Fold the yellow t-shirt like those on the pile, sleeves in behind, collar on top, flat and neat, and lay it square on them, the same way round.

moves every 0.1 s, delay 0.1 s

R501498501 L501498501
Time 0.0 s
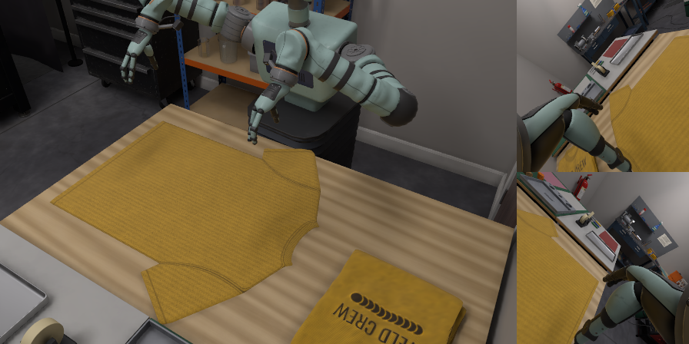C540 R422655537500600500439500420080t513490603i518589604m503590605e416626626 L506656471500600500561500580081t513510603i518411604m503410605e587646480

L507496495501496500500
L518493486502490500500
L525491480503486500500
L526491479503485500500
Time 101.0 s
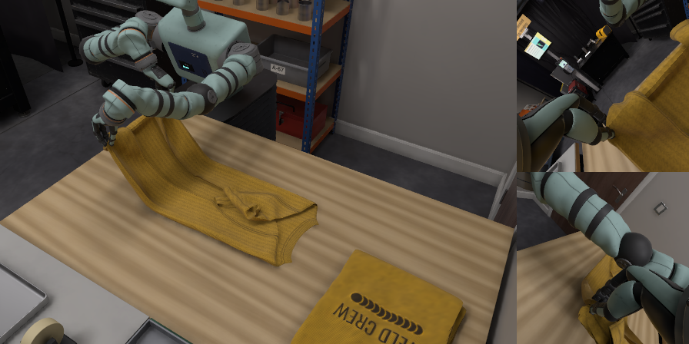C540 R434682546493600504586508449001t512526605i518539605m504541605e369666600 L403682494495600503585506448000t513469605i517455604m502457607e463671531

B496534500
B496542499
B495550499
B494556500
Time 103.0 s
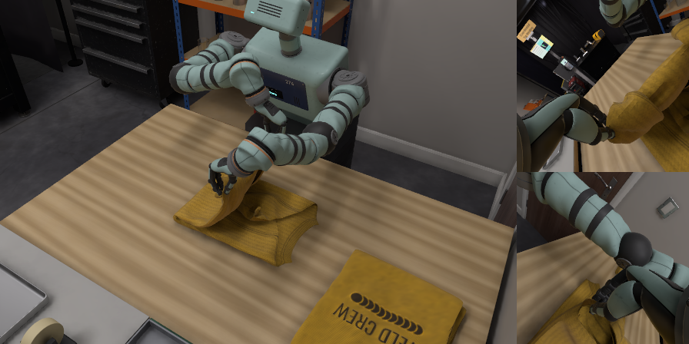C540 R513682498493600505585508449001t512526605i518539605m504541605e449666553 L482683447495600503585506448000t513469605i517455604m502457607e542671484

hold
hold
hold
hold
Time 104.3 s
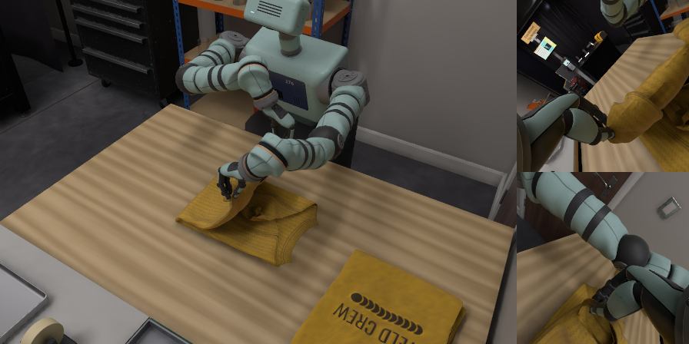C540 R519684495493600504585508449001t512526605i518539605m504541605e454666551 L488684444492600505585509449000t513469605i517455604m502457607e546674482

R513515494499500499500 L514515495501500502500
R512516494 L514516495501500502500
R512518495 L513517496502500501500
R511519495 L512518496502500501500
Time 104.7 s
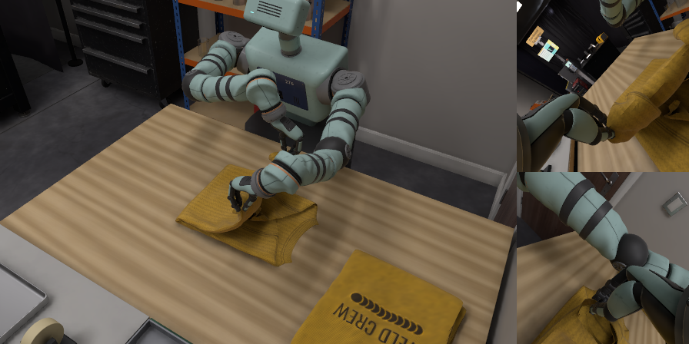C540 R525691492494600504585507449001t512526605i518539605m504541605e459671549 L494692441489599506585513449000t513469605i517455604m502457607e551681480

R510519495 L512519496501500502500
R510520496499500499500 L511520496
R509521497 L510520497501500502500
R507520497 L509520499
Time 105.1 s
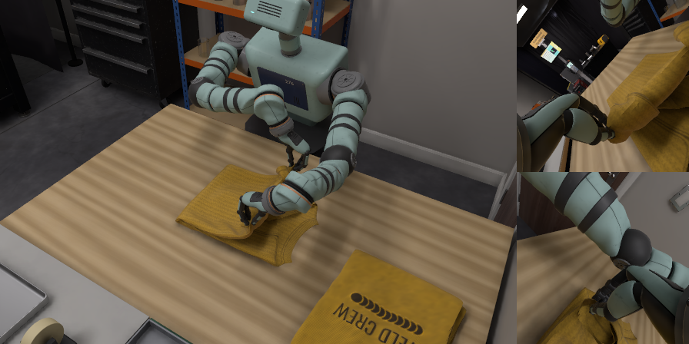C540 R530701489494600504585507448001t512526605i518539605m504541605e463676548 L499701438486599508585516449000t513469605i517455604m502457607e555687479

R507520498 L507520499501500502500
R506520499 L506520499
R504519499 L505519500501500501500
R503518500499500499500 L505518501501500502500
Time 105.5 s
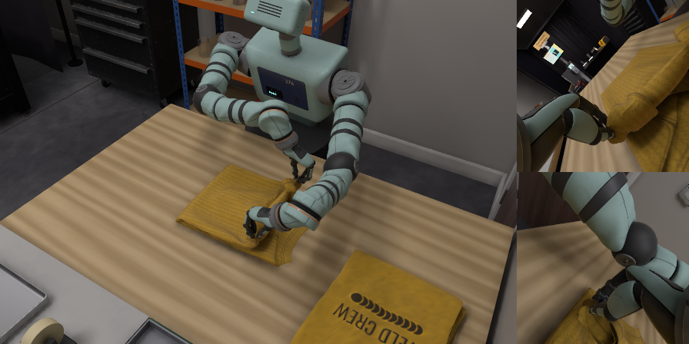C540 R533711487494600503585507449001t512526605i518539605m504541605e465682548 L502711437483598510584519449000t513469605i517455604m502457607e558694480

R502517501 L504517501501500502500
R502516501 L503515502501500502500
R501515501 L502514503501500502500
R501512502 L501512503
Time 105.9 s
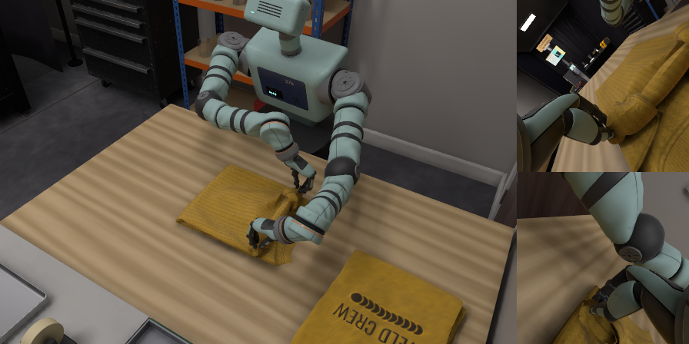C540 R534719487495600503586506448001t512526605i518539605m504541605e466688548 L503719436480597512583523450000t513469605i517455604m502457607e560698481

R500506502 L501506502
hold
hold
hold
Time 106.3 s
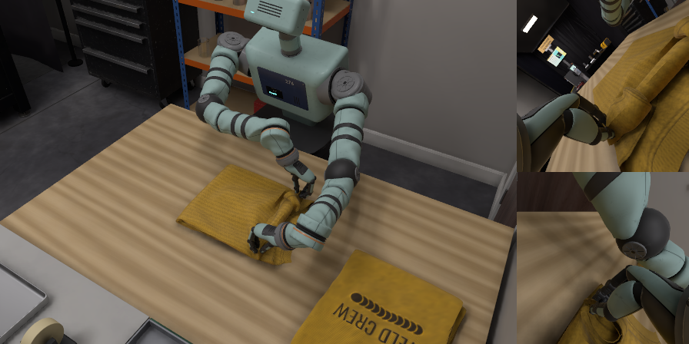C540 R534723487495600503586505448001t512526605i518539605m504541605e466690548 L504723436479597513583524450000t513469605i517455604m502457607e560700481

hold
hold
L499498502
hold
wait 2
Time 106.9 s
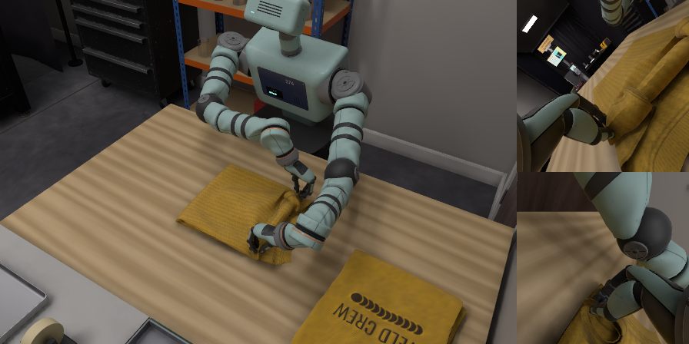C540 R534723487495600503586505448001t512526605i518539605m504541605e466690548 L503723436480597512583524450000t513469605i517455604m502457607e559699481

R500499501t504531487i497484491m500494496 L500498502500500501500t503472486i500514493m502511493
Rt502512496i500502500m499508500 L501498502t501491496i500498499m501495498
R500498501t501489500i500524502m499522501 Lt500516500i502481501m500478499
Rt500479500i500527501m499524501 Lt500526500i502479502m501471500
Rt500475500i499525499m499519500 Lt500529500i502476501m501477499
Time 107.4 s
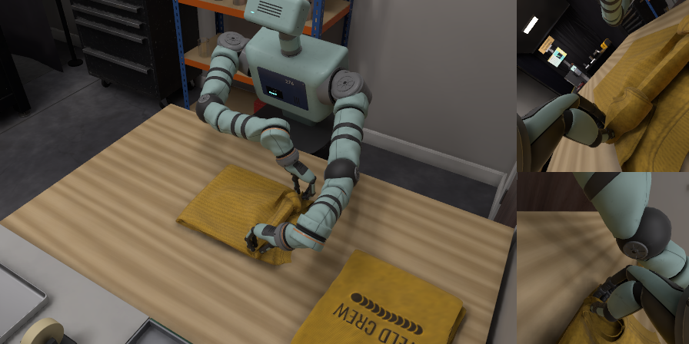C540 R534723487495600503586505448016t513525605i518552607m504555606e467690548 L503723436479597513583525450016t513473605i517445605m503444606e559700481

Rt500486499i499515498m500513499 Lt500515499i501487499m501489498
Rt500495499m500507499 Lt500505499i501495499
Ri500502500
Rm500501500 Lt500499500
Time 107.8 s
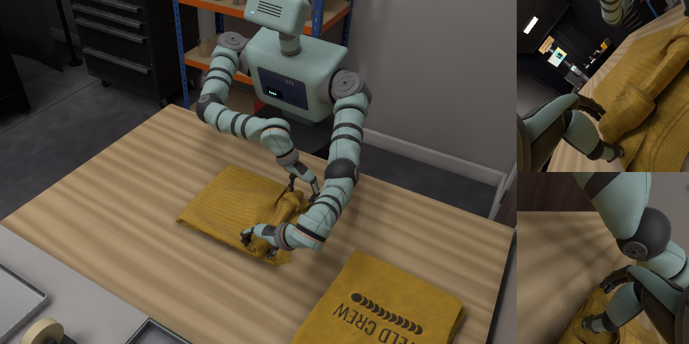C540 R534723487495600503586505448052t513507604i518572605m504571605e467690548 L503723436479597513583525450053t512494604i518428605m504428605e559700481

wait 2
R501498501t500501500 L501497502
hold
L501497502
R500498501 L502497502
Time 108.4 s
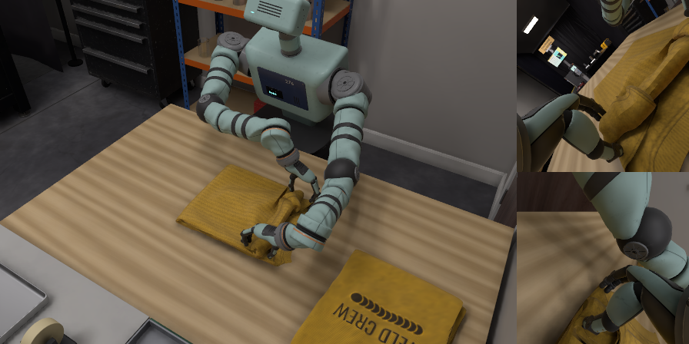C540 R535723487495600503586505448052t512507604i518571605m504572605e467690548 L503723436479597513583525450052t512493604i518428605m504428605e559699481

R501498501
hold
L501497502
R500498501
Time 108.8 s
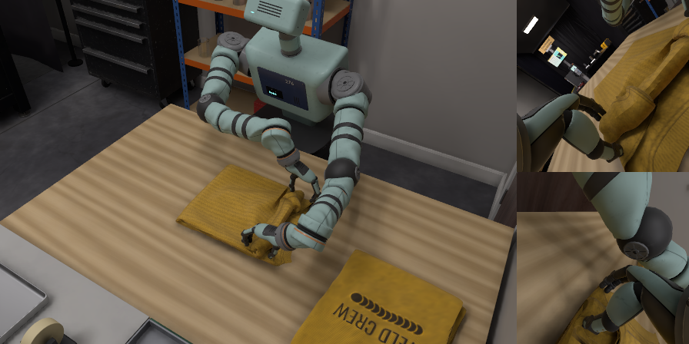C540 R535723486495600503586505448052t512507604i518571605m504572605e467690548 L504723435479597513583525450052t512493604i518428605m504428605e560699481

R501498501 L501497502
hold
R501498501 L502497503
R501497501e500495499
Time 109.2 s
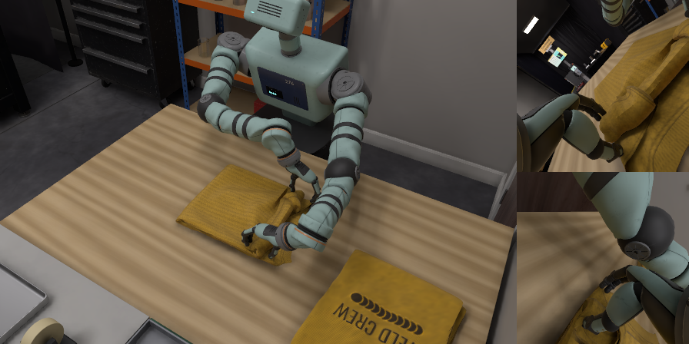C540 R535723486495600503586505448052t512507604i518571605m504572605e468690548 L504722435479597513583525450052t512493604i518428605m504428605e559699481

Re499492499 L502498502
R500498501
hold
hold
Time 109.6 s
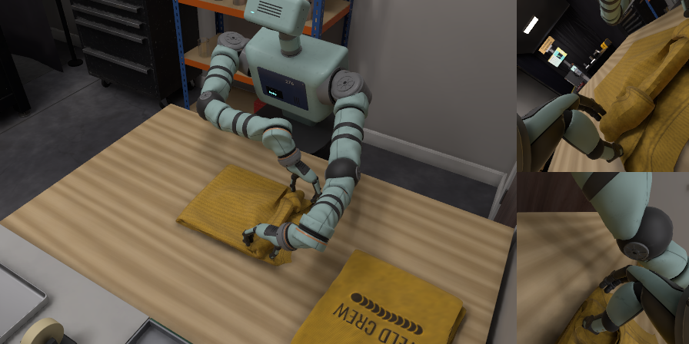C540 R536722486495600503585505448052t512507604i518571605m504572605e467687548 L505722435479597513583525450052t512493604i518428605m504428605e560699481

hold
R498494502499500498500t500495500i500505500m500505500 L500494503499499498500t500505500i500495500m500495500
R497489502498500496500t500489500i500511500m500510500 L500491504499498496500t500511500i500489500m500490500
R495488502497500496500t500485500i500513500m500515500 L499490506499498496500t500515500i500487501m500485501
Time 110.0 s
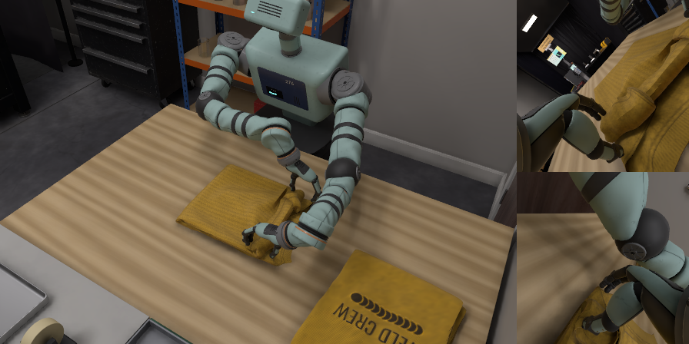C540 R535721486497600502586503448057t512505604i518574605m503575605e467687548 L504721435481597512584523451057t512495604i518426605m504425605e560699481

R494490502497500496500t500487499i500510500m500513500 L499491508498498497500t500513499i500490500m500487501
R493493502497500496500i500507499 L499493508498497497500i500494499m500492500
R493495502498500496500 L498495507498497496500i500496499
R493498501498500497500 L498498507498498496500
